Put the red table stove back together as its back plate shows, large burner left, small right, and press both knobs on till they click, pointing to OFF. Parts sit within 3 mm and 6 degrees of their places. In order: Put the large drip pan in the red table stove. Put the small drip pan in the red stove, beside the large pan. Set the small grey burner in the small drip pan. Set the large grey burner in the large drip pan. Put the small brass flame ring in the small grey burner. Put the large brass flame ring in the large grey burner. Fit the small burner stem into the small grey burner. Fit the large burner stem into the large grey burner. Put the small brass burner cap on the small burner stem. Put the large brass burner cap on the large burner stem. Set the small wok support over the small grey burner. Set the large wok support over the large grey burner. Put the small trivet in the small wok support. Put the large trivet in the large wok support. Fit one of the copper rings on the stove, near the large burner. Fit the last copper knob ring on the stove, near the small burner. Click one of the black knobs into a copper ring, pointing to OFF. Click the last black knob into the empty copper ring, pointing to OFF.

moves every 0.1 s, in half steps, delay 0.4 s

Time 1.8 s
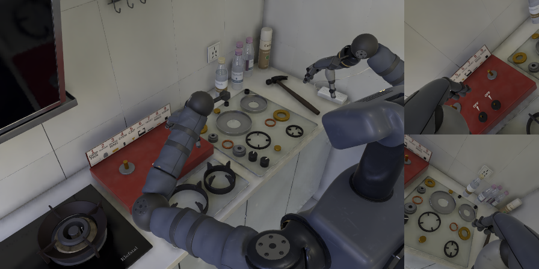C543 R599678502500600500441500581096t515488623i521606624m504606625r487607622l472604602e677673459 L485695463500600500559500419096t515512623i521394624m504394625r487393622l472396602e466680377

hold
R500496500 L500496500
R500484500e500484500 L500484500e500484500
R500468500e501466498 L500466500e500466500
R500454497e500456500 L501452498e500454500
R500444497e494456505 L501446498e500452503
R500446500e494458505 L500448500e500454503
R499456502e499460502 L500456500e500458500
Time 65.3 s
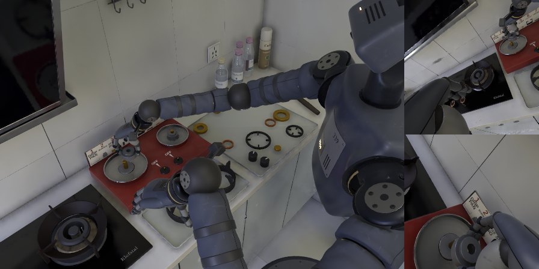C543 R427724473501600500403501524048t515515624i524578625m507578625r490542556l478542551e528677489 L477669369499600500588500452096t515512623i521394624m504394625r487393622l472396602e521659289

hold
hold
R502502501497500500500
R500506503
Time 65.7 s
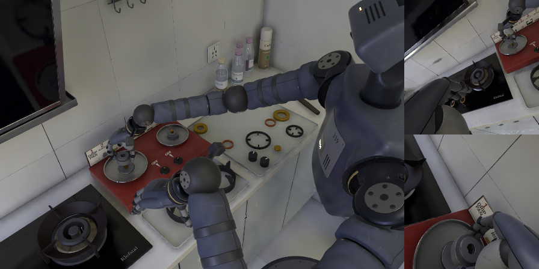C543 R424729472500600500402500520048t516515624i524578625m507577625r490543556l478542551e526676485 L477669369499600500588500452096t515512623i521394624m504394625r487393622l472396602e521659289

R500508503
R500508500
R501510498
R501510498
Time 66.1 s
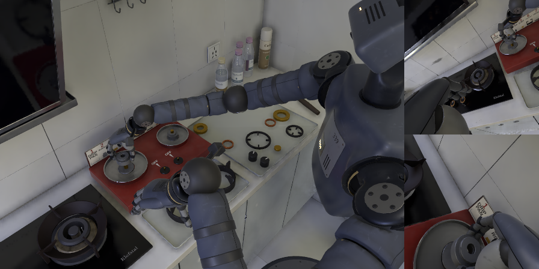C543 R424729472500600499402500520048t516515624i524578625m507577625r490543556l478542551e526677485 L477669368500600500588500452096t515512623i521394624m504394625r487393622l472396602e521659289

R501510498
R501510498
R501510498
R501510498
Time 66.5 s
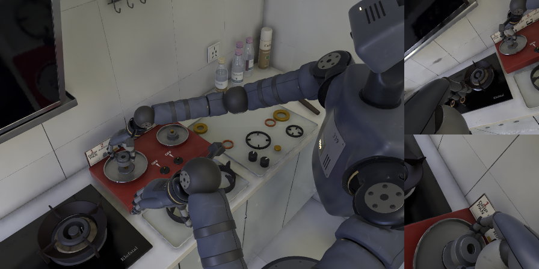C543 R424731472500600499402500520048t516515624i524578625m507577625r490543556l478542551e526677484 L477669368500600500588500452096t515512623i521394624m504394625r487393622l472396602e521659289

R501510498
R501510498
R501510498
R501510498
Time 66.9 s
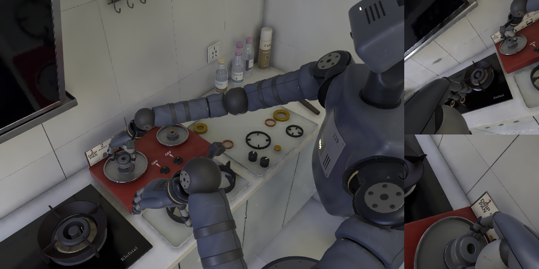C543 R424733472500600499402500520048t516515624i524578625m507577625r490543556l478542551e526678484 L477669369500600500588500452096t515512623i521394624m504394625r487393622l472396602e521659289

R501510498
R501510498
R501510498
R501510498
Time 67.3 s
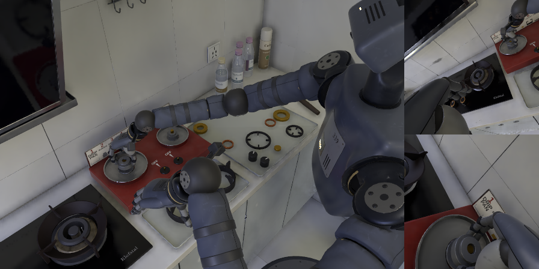C543 R424736472500600499402500520048t516515624i524578625m507577625r490543556l478542551e526678483 L477669369500600500588500452096t515512623i521394624m504394625r487393622l472396602e521659289

R501508498
R501508498t501521496
hold
R501502498
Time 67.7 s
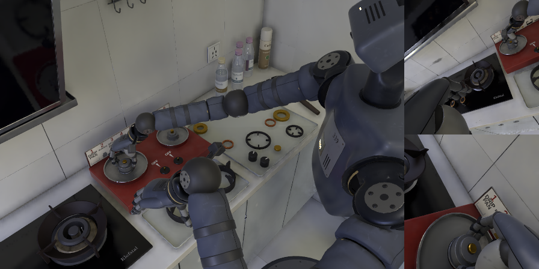C543 R424738472500600499402500520048t515515624i524578625m506577625r490543556l478542551e526679482 L477669369500600500588500452096t515512623i521394624m504394625r487393622l472396602e521659289

hold
hold
R500500500
hold
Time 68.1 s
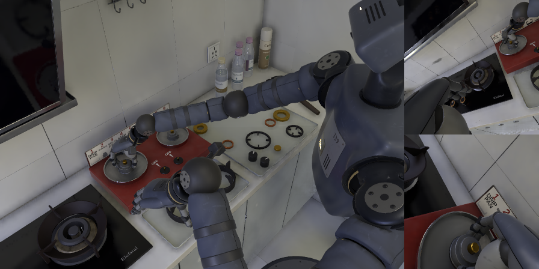C543 R424739472500600499402500520048t515515624i524578625m506578625r490543556l478542551e526679481 L477669369499600500588500452096t515512623i521394624m504394625r487393622l472396602e521659289

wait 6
Rt502515498i499492499m500493499
Rt501504500i500498500m500498500
R500502500t500499500i500501500m500501500
Rt500498500i500502500m500502500
R501502498t500497500i500503500m500503500
Rt500496500i500504500m500505500
Rt500491500i500509500m500511500r500498504l500499504
Rt500493500m500509500r500499504l500499503
Rm500505500r500498507l501498506
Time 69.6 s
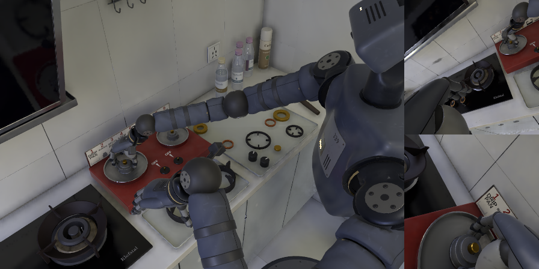C543 R424739472500600499402500520052t515512624i524580625m506580625r490543556l478542551e526679481 L477669368499600500588500452096t515512623i521394624m504394625r487393622l472396602e521659289

Rl501499504
Rr500499505l500500503
Rr500500502l500500502
Rr500500502
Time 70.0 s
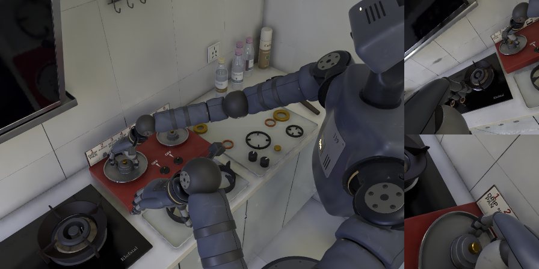C543 R424740472500600499402500520069t514505624i524589625m507589625r490541560l478540554e526679481 L477669368500600500588500452096t515512623i521394624m504394625r487393622l472396602e521659289

hold
R500498500
Rl501500501
R500494500
R502476501
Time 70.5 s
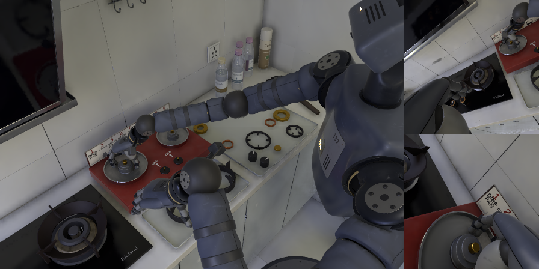C543 R424740472500600499402500520070t514504624i524589625m507590625r490540566l478539559e526679481 L477669368500600500588500452096t515512623i521394624m504394625r487393622l472396602e521659289

R504454505
R514436515500506500500
R530434527500516500500
R551460548500526500500
R565490564500532500500
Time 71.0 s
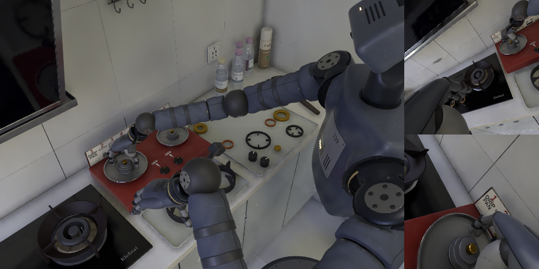C543 R424736472500600499402500520070t514504624i524589625m507590625r490540566l479539560e526679482 L477669368500600500588500452096t515512623i521394624m504394625r487393622l472396602e521659289

R572506571498536499500
R572506571498536499500
R573506570501536498500
R573506570501536498500e554504545
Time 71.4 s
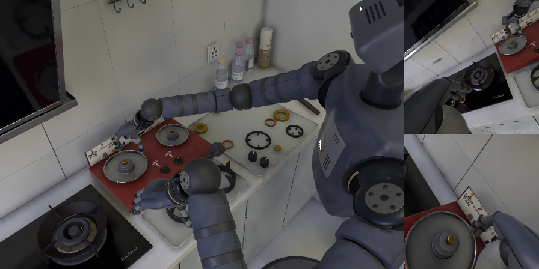C543 R432725480499600499406499534070t514504624i524589625m507590625r490540566l479539560e532679491 L477669368500600500588500452096t515512623i521394624m504394625r487393622l472396602e521659289

R573504570501536498500
R572504571500536497500
R572506571500536497500
R572506571501536498500
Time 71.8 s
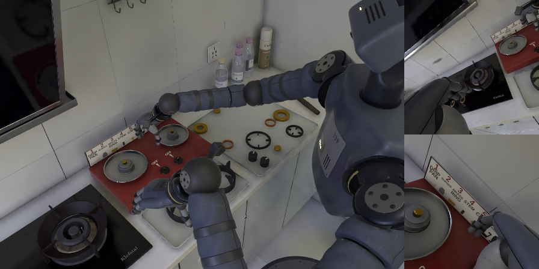C543 R447727495499600499418500557070t514504624i524589625m507590625r490540566l479539560e544683502 L477669369500600500588500452096t515512623i521394624m504394625r487393622l472396602e521659289

R571506568500536500500
R571510568500536500500
R573514570501536498500e547488528
R572520571500536497500e544486525
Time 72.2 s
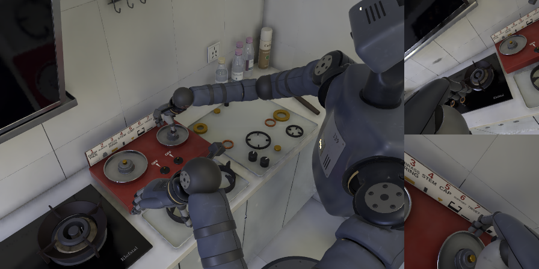C543 R462728511499600499437500577070t514504624i524589625m507590625r490540566l479539560e556683511 L477669369500600500588500452096t515512623i521394624m504394625r487393622l472396602e521659289

R568532569500536497500e541492518
R565546564501534498500
R556560552500528500500
R543566542500522500500
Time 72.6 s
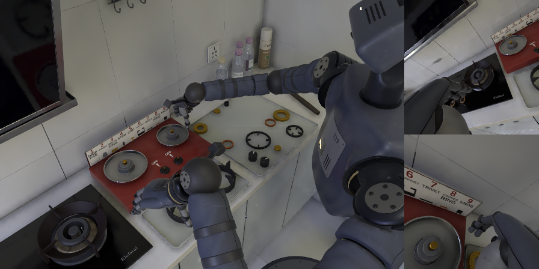C543 R478730526499600500460500592070t514504624i524589625m507590625r490540566l479539560e567682517 L477669368500600500588500452096t515512623i521394624m504394625r487393622l472396602e521659289

R528560526501514498500
R513544512
R503524502500502500500
hold
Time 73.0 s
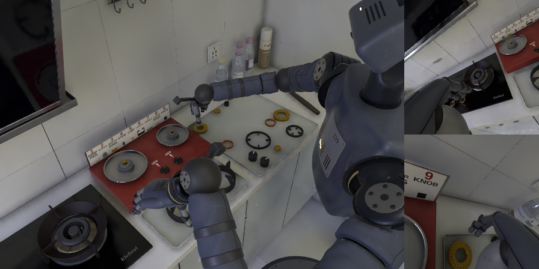C543 R491741538500600499482501598070t514504624i524589625m507590625r490540566l479539560e575682520 L477669369500600500588500452096t515512623i521394624m504394625r487393622l472396602e521659289

hold
hold
hold
R502512501
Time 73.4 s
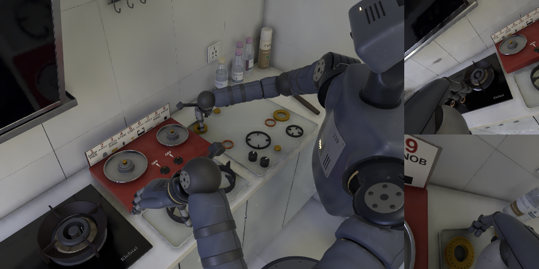C543 R493749541500600499486501599070t514504624i524589625m507590625r490540566l479539560e577684518 L477669369500600500588500452096t515512623i521394624m504394625r487393622l472396602e521659289

R502524501503500500500
R503530500
R500528500
R500518500
hold
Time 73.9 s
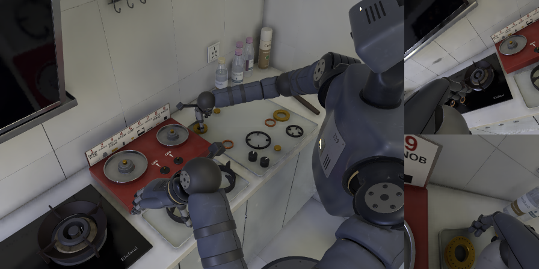C543 R493750541500600500487500599070t514504624i524589625m507590625r490540566l479539560e577685517 L477669369499600500588500452096t515512623i521394624m504394625r487393622l472396602e521659289

hold
hold
Rt501505500i500495500m500495500
hold
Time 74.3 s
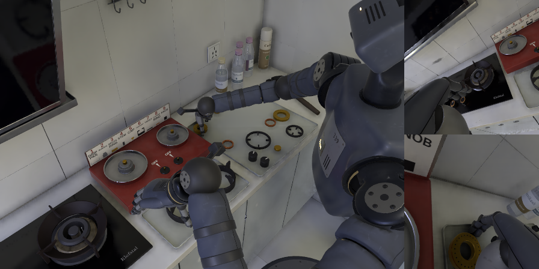C543 R493755541500600501487499599070t514504624i524589625m507590625r490540566l479539560e576687515 L477669369500600500588500452096t515512623i521394624m504394625r487393622l472396602e521659289

Rt500505500i500495500m500495500
Rt500505500i500495500m500495500
Rt500505500i500495500m500495500
Rt500499500i500499500m500495500
Rt500503500i500499500m500499500
Rt501512500i499495500m500496499r500500498l500500498
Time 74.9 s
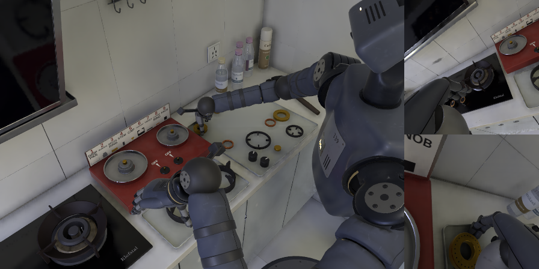C543 R493755541500600501487499599061t515508624i524584625m506584625r490540566l479539560e576687515 L477669369500600500588500452096t515512623i521394624m504394625r487393622l472396602e521659289

Rt501521498i499491499m500493498r500500497
Rt501522497i499490499m500491498l501500497
R500492500t501522497i499489499m500490498r500500497
R500478500i499488499r500500497l501500498
R495454496500498500500m500489498l500500498
R488430489500494500500r500500497l500500498e500472523
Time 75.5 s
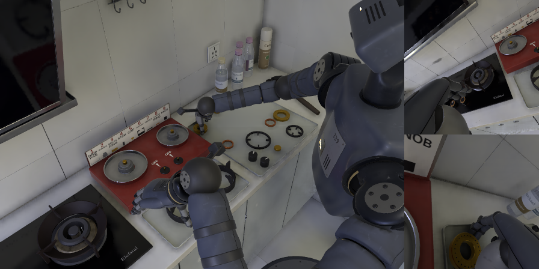C543 R493755541500600501487499599056t515511625i524582625m506581625r490540564l479539558e576687515 L477669368500600500588500452096t515512623i521394624m504394625r487393622l472396602e521659289

R475412476500486500500
R462408464500478500500r500501497l500501498
R450418453500472500500
R442434441500468500500
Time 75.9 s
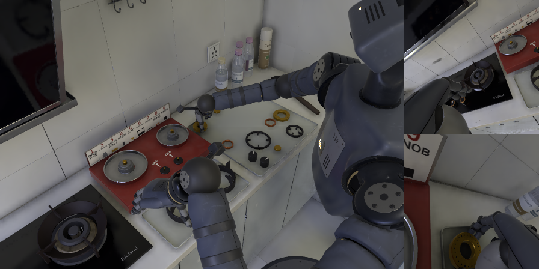C543 R493751541500600501486500599055t515511624i524582625m506581625r490540561l479540556e576686517 L477669369500600500588500452096t515512623i521394624m504394625r487393622l472396602e521659289

R435450436500464500500r500501498l500501498
R432464434500462500500
R434482435500464500500
R438504439500466500500r499501499l500501499
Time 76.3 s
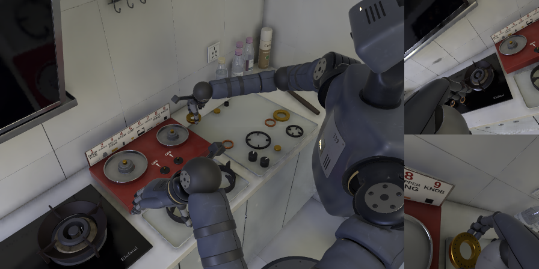C543 R486733534500600501472499596055t515511625i524582625m506581625r490541558l479540553e573680520 L477669369500600500588500452096t515512623i521394624m504394625r487393622l472396602e521659289

R454522455500474500500
R477536478499486502500
R495532494
R503516500
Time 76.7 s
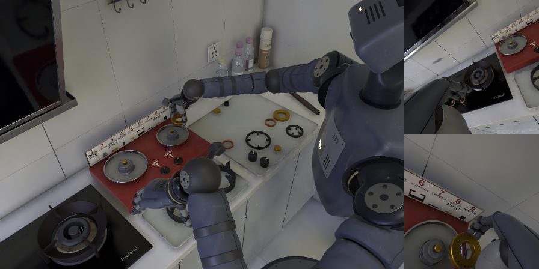C543 R472725520500600501447499585055t515511625i524582625m507581625r490541557l478541551e564681516 L477669369500600500588500452096t515512623i521394624m504394625r487393622l472396602e521659289

hold
R502498501500500500500
hold
R500498500
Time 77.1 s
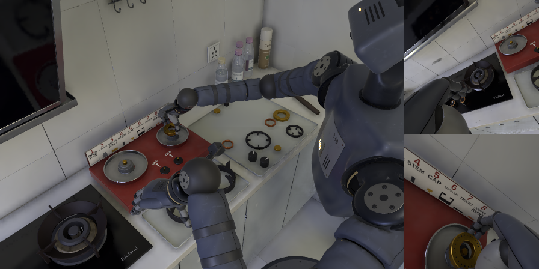C543 R465731514500600501437500577055t515511625i524582625m507581625r490542556l478542551e560684513 L476669369500600500588500452096t515512623i521394624m504394625r487393622l472396602e521659289

hold
R503500500499500502500
R502502501
R502506501
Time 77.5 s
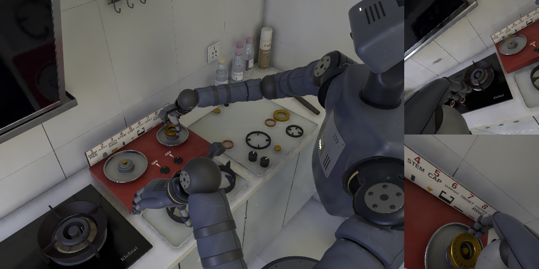C543 R465732514500600501437500577055t515511625i524582625m507581625r490542556l478542551e561684513 L477669369500600500588500452096t515512623i521394624m504394625r487393622l472396602e521659289

R500506500
R501508498e499496502
R501506498
R500506500
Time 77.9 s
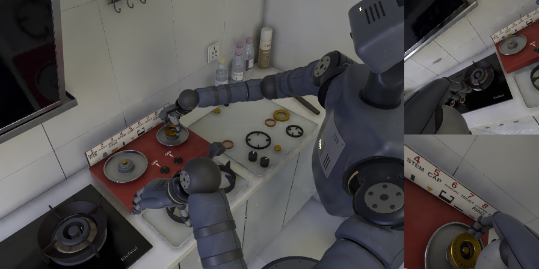C543 R465733514500600500437500577055t515511625i524582625m507581625r490542556l478542551e561684513 L477669369500600500588500452096t515512623i521394624m504394625r487393622l472396602e521659289

R500506500
hold
hold
hold
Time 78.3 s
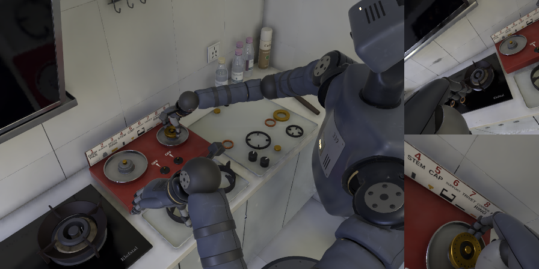C543 R465735514499600500437500577055t515511625i524582625m507581625r490542556l478542551e561684513 L477669369500600500588500452096t515512623i521394624m504394625r487393622l472396602e521659289

Rt500511499i500494500m500495499
Rt500501500i500500501m500499500
Rt500498500i500502500m500501500
Rt500497500i500503500m500503500
Rt500497500i500504499m500504500
Rt500493500i500507500m500509500r500499502l500499501
Rt500489500i500511500m500513500r501497503l501498504
Rr500499506l500499503
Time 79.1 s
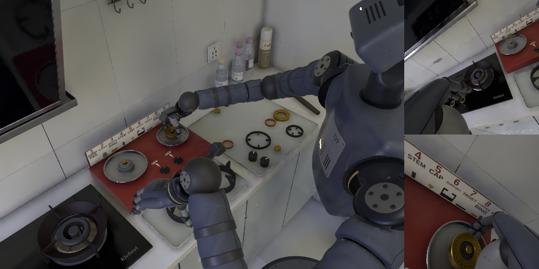C543 R465735514499600500437499577059t515509624i524584626m507582625r490542556l478542551e561684512 L477669368500600500588500452096t515512623i521394624m504394625r487393622l472396602e521659289

Rl501498505
Rr500500503l500500503
Rr500500502l500500503
Rr500500502l500500502
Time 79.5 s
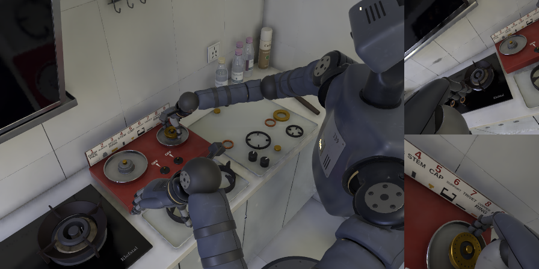C543 R465735514499600500437500577078t515500625i524594626m507593626r490540558l478541553e561684512 L477669369500600500588500452096t515512623i521394624m504394625r487393622l472396602e521659289

Rr500500502
Rr500500502
R500486500r500500502l501500501
R502462501
R513454512500508500500
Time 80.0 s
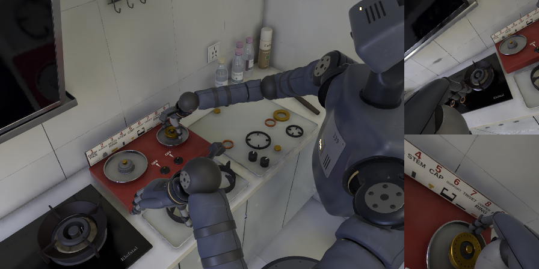C543 R465735514499600500437500577085t515497624i524596626m507597625r490540564l478540558e561684512 L477669369500600500588500452096t515512623i521394624m504394625r487393622l472396602e521659289

R537464530500522500500l500499501
R555482544500534500500
R563498550500538500500
R566510549498538499500
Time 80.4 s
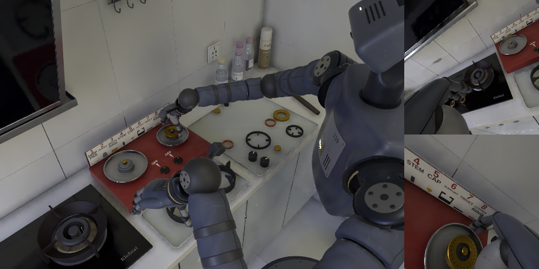C543 R466730514499600500437499578085t515497624i524596626m507597625r490540566l479540559e561683513 L477669369500600500588500452096t515512623i521394624m504394625r487393622l472396602e521659289

R566512549500538497500
R566512545501538498500
R568512543500538500500e537490518
R572514541500538500500e538488516
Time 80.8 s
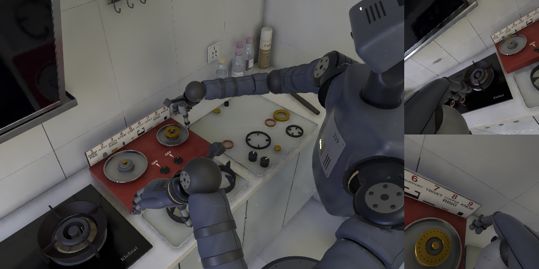C543 R477727524499600500458499591085t515497624i524596626m507597625r490540566l478539560e567681517 L477669369500600500588500452096t515512623i521394624m504394625r487393622l472396602e521659289

R572512541501538498500e536490512
R573514540500538497500e537492510
R572514537498538499500e537492510
R574512535500538500500e538490509
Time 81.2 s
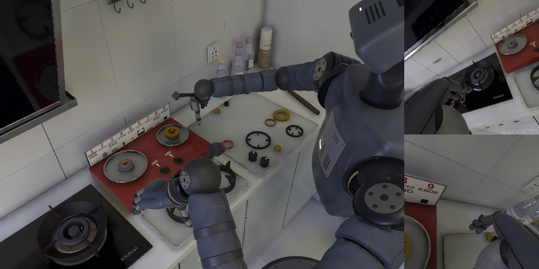C543 R492730534499600500485500599085t515497624i524596626m507597625r490540566l478539560e575680520 L477669368500600500588500452096t515512623i521394624m504394625r487393622l472396602e521659289

R576512532501538498500e538490509
R579512532501538498500e540488507
R580512530500540500500
R581512528500540500500
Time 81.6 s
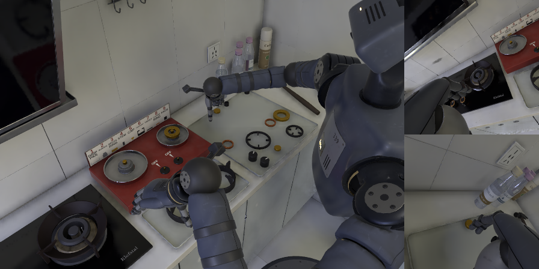C543 R507733542500600500514500599085t515497624i524596626m507597625r490540566l478539560e584678523 L477669369500600500588500452096t515512623i521394624m504394625r487393622l472396602e521659289

R582514527498538499500
R582512524500538497500
R583512522501538498500
R586514519500538500500e546494495
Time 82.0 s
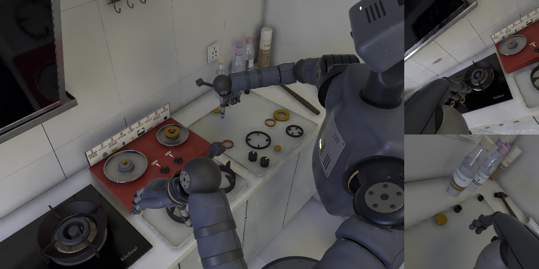C543 R524736549499600500542500591085t515497624i524596626m507597625r490540566l478539560e593676525 L477669369500600500588500452096t515512623i521394624m504394625r487393622l472396602e521658289

R588514519500538500500
R588512519501538498500
R588512516500538497500
R589512514500538500500
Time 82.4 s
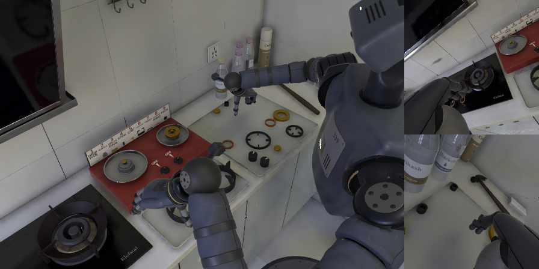C543 R542738554500600500566500576085t515497624i524596626m507597625r490540566l478539560e602674524 L477669369500600500588500452096t515512623i521394624m504394625r487393622l472396602e521658289

R593514512500538500500e550506477
R593516509501538498500e545506476
R591520508501538498500e541508476
R580524507500532500500
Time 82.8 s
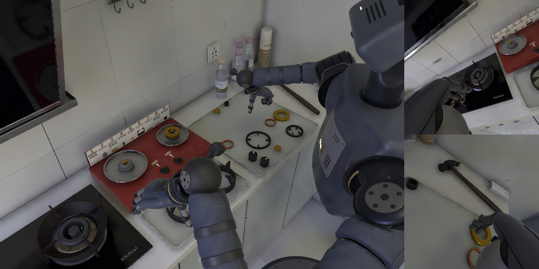C543 R561741558500600500584500554085t515497624i524596626m507597625r490540566l478539560e613675522 L477669369500600500588500452096t515512623i521394624m504394625r487393622l472396602e521658289

R556528505500522500500
R532522501501512498500
hold
R500502500500502500500
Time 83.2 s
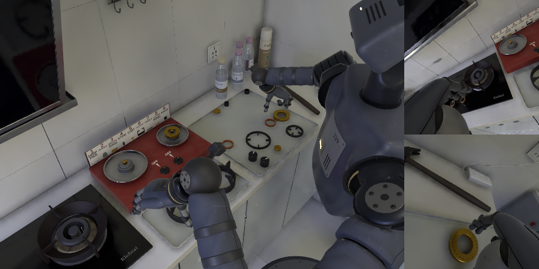C543 R581745560500600500596500528085t515497624i524596626m507597625r490540566l478539560e623676516 L477669368500600500588500452096t515512623i521394624m504394625r487393622l472396602e521659289

hold
R500500500
R500504500
R498510499498498499500
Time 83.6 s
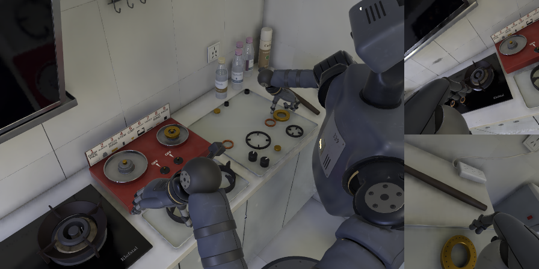C543 R587749561500600500598500521085t515497624i524596626m507597625r490540566l478539560e626678513 L477669369499600500588500452096t515512623i521394624m504394625r487393622l472396602e521659289

R498518499
R498524499
R501526498
R501522498
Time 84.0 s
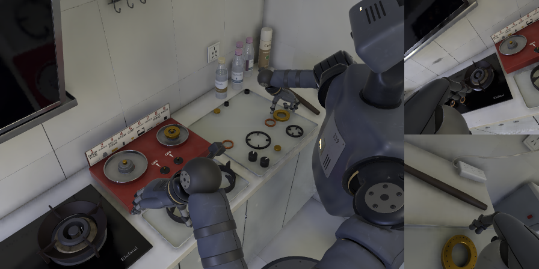C543 R587749561500600500598500520085t515497624i524596626m507597625r490540566l478539560e626678513 L477669369499600500588500452096t515512623i521394624m504394625r487393622l472396602e521659289

R500514500
hold
hold
hold
